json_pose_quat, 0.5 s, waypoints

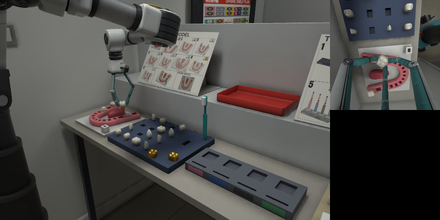R 492 -153 101, -1 0 -100, -51 86 1, 27, tips 0 -29 200, 12 9 202, -13 8 201. Base. Camera -445 -721 466, 88 32 -36, 33 -94 -3
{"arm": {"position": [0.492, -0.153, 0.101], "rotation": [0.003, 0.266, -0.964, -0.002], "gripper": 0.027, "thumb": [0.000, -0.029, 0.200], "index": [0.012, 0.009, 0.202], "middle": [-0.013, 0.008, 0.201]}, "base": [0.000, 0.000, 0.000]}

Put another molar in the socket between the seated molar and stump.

{"arm": {"position": [0.609, -0.001, 0.087], "rotation": [-0.003, -0.046, -0.999, 0.002], "gripper": 0.012, "thumb": [0.000, -0.023, 0.199], "index": [0.009, 0.005, 0.200], "middle": [-0.010, 0.005, 0.200]}}
